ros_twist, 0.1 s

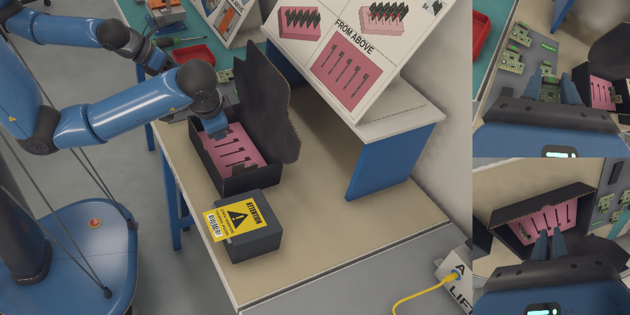R 520 -154 128, 22 34 -91, -25 92 29, 12. L 469 107 102, 80 0 -60, 23 -92 32, 37. Base. Camera 424 -867 794, 14 68 -72, 99 -15 4

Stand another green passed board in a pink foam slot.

right_twist: {linear: {x: -0.067, y: 0.110, z: 0.073}, angular: {x: 0.55, y: 0.14, z: 0.00}}
right_gripper: {position: 0.012}
left_twist: {linear: {x: 0.082, y: -0.165, z: 0.052}, angular: {x: -0.65, y: -0.18, z: 0.06}}
left_gripper: {position: 0.028}
cmd_vel: {linear: {x: 0.000, y: 0.000}, angular: {z: 0.00}}
